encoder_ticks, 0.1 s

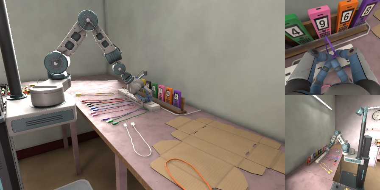R joints -59 79 32 124 2 -17 137, 601 -31 48, 60 -25 -76, -76 -46 -46, 0, tips 0 -10 149, 24 0 158, 0 5 149, -10 0 152. Torso joints 577. Base. Camera -40 -921 416, 54 79 -30, 83 -56 1
1373,2945,2410,3461,2071,1857,3611,0,0,-10,149,24,0,158,0,5,149,-10,0,152,577,0,0,2048

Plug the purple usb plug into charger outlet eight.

1378,2942,2411,3461,2066,1862,3603,0,0,11,135,-28,0,113,0,-28,117,28,0,116,577,0,0,2048
